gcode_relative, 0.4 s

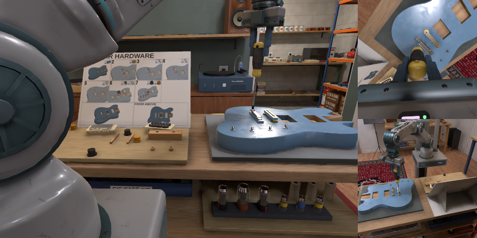R 611 -355 1120, 0 1 -100, -64 -77 0, 31. Camera -96 -152 1134, 95 7 -31, 7 -100 -2

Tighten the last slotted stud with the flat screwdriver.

G91 G1 X-3.4 Y-0.1 Z-0.1 A-0.1 B0.2 C-46.8 S21.7
